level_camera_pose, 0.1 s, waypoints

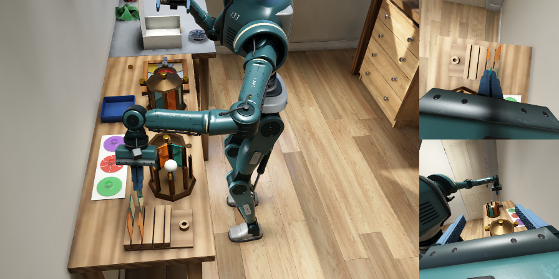R -147 645 1457, 3 7 -100, -100 -8 -3, 110. L -208 846 698, -2 91 -41, -100 -1 3, 2. Base. Camera 1033, 0 69 73, 100 0 0
R463661614503507400400492497110 L448711424498591459400499503002 B500500500

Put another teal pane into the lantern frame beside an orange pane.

L450697428487591460404499528004 B501499500
